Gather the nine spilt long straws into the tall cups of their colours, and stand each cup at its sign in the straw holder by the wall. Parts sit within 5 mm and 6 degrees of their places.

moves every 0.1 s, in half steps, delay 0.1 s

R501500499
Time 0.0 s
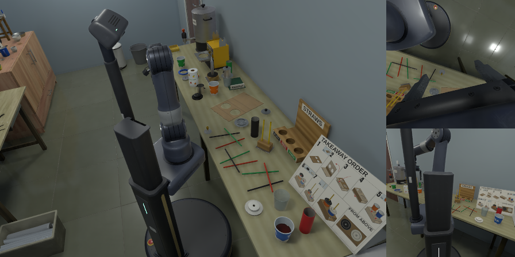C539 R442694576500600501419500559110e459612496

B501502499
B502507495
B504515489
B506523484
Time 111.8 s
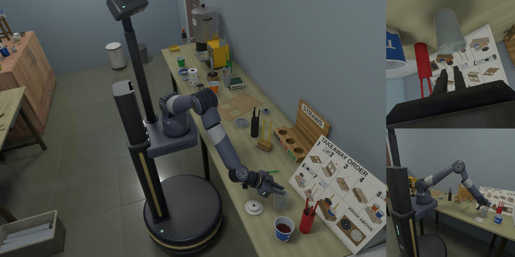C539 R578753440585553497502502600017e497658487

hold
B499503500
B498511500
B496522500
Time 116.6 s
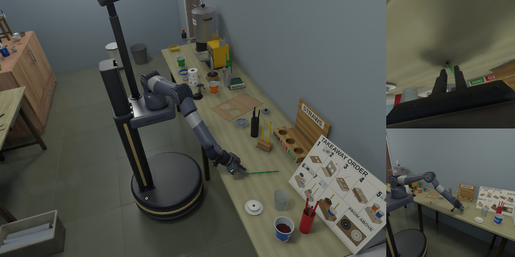C539 R545784497568573501498501600011e468686548

R501506501
hold
hold
hold
R499498501500500500497
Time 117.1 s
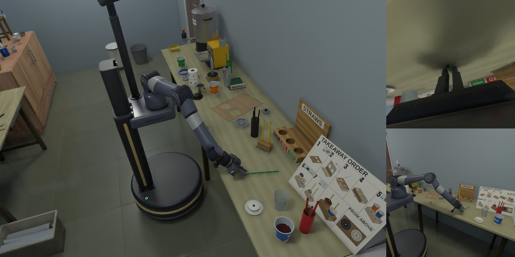C539 R545785497568573501498501600011e468687548

hold
hold
hold
R499486501
R500466503
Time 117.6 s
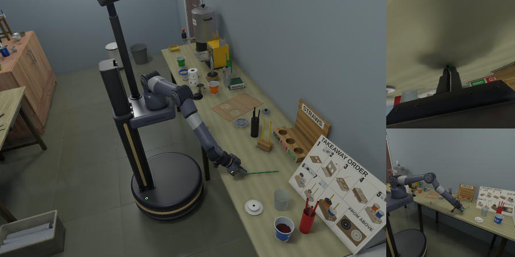C539 R545785497568573501498500600006e468687548

R501444513503502500500
R507428530507506501500
R511418545511510503500
R512414558514512503500
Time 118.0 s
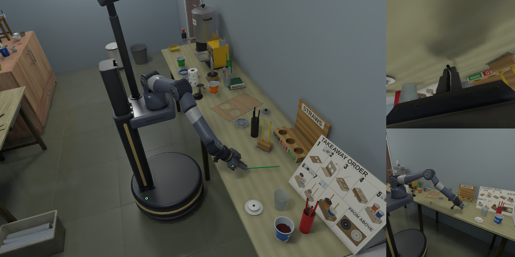C539 R546772501568573502501497600006e468673553

R512414567517514503500
R512416572517514503500
R510420574517514503500
R509420578517514503500
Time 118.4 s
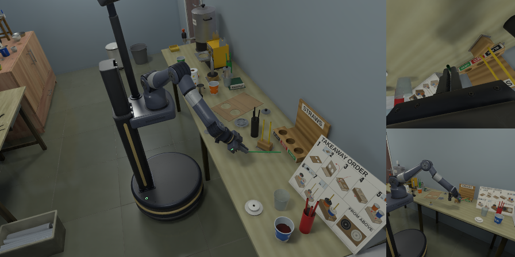C539 R549754516567575503512485598006e467654564

R509426578518514504500
R508428579517514506500
R509430584517512506500
R507434588518512504500
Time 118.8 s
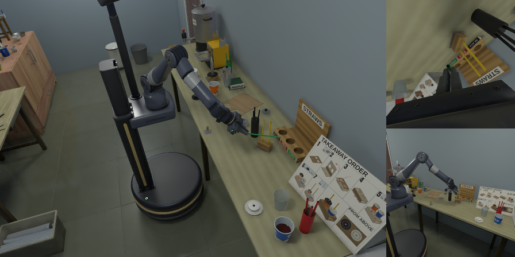C539 R550737534564576506524473593006e464639577

R507440591518514504500
R509446595517514506500
R507452599518512507500
R506458600520512509500
